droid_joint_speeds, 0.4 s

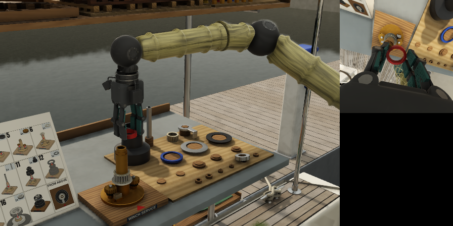R joints 120 7 72 73 -57 -88 -98, 795 143 237, 0 0 -100, -38 -93 1, 46. Torso joints 551. Camera 210 1055 684, 42 -84 -34, -89 -45 1

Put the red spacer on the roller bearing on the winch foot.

[-0.07, -0.11, 0.01, -0.12, -0.03, 0.01, 0.00, 0.62, 0.001]
